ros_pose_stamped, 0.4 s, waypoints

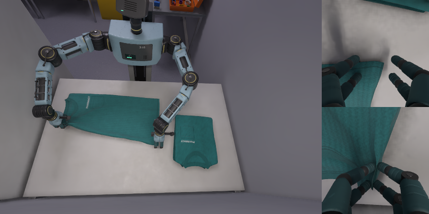R 510 -458 53, -7 0 -100, 100 0 -7, 1, tips 19 -6 130, 19 11 131, -19 2 130, -19 -14 130. L 624 151 31, 21 0 -98, 98 0 21, 54, tips 19 35 131, 19 -35 131, -19 -34 131, -19 34 131. Base. Camera 859 75 1056, -43 9 -90, 1 100 9
right_pose: {position: {x: 0.5100, y: -0.4585, z: 0.0531}, orientation: {x: -0.706, y: -0.708, z: 0.024, w: 0.023}}
right_gripper: {position: 0.0009}
right_thumb: {thumb_x: 0.0186, thumb_y: -0.0064, thumb_z: 0.1304}
right_index: {index_x: 0.0186, index_y: 0.0106, index_z: 0.1311}
right_middle: {middle_x: -0.0186, middle_y: 0.0023, middle_z: 0.1300}
right_ring: {ring_x: -0.0186, ring_y: -0.0145, ring_z: 0.1296}
left_pose: {position: {x: 0.6242, y: 0.1509, z: 0.0307}, orientation: {x: 0.703, y: 0.704, z: 0.073, w: 0.074}}
left_gripper: {position: 0.0542}
left_thumb: {thumb_x: 0.0187, thumb_y: 0.0351, thumb_z: 0.1311}
left_index: {index_x: 0.0186, index_y: -0.0353, index_z: 0.1312}
left_middle: {middle_x: -0.0186, middle_y: -0.0340, middle_z: 0.1313}
left_ring: {ring_x: -0.0186, ring_y: 0.0339, ring_z: 0.1309}
base: {forward: 0.0000, left: 0.0000, turn_left: 0.000}

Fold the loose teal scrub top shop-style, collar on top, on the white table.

right_pose: {position: {x: 0.5101, y: -0.4585, z: 0.0531}, orientation: {x: -0.706, y: -0.707, z: 0.024, w: 0.024}}
right_gripper: {position: 0.0000}
right_thumb: {thumb_x: 0.0185, thumb_y: 0.0215, thumb_z: 0.1124}
right_index: {index_x: 0.0186, index_y: -0.0292, index_z: 0.1010}
right_middle: {middle_x: -0.0186, middle_y: -0.0329, middle_z: 0.0994}
right_ring: {ring_x: -0.0186, ring_y: 0.0213, ring_z: 0.1054}
left_pose: {position: {x: 0.6285, y: 0.1500, z: 0.0459}, orientation: {x: 0.704, y: 0.704, z: 0.071, w: 0.069}}
left_gripper: {position: 0.0523}
left_thumb: {thumb_x: 0.0187, thumb_y: 0.0342, thumb_z: 0.1308}
left_index: {index_x: 0.0186, index_y: -0.0350, index_z: 0.1314}
left_middle: {middle_x: -0.0186, middle_y: -0.0345, middle_z: 0.1313}
left_ring: {ring_x: -0.0186, ring_y: 0.0343, ring_z: 0.1310}
base: {forward: 0.0002, left: 0.0000, turn_left: 0.000}
